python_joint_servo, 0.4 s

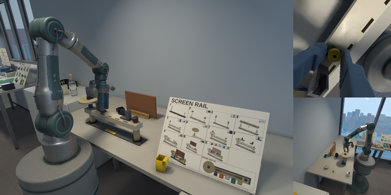R joints -27 5 128 -1 58 -97, 325 144 141, -16 -11 -98, -81 -56 19, 32. Torso joints 63. Base. Camera -81 -910 588, 55 77 -34, 80 -60 -7
arm.servo_j([-0.472, 0.080, 2.237, -0.025, 1.015, -1.690])
arm.gripper.move(0.032)
torso.move(0.063)
base.move(0.000, 0.000, 0.000)

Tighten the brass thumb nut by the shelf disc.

arm.servo_j([-0.444, 0.084, 2.232, 0.041, 1.018, -1.442])
arm.gripper.move(0.012)
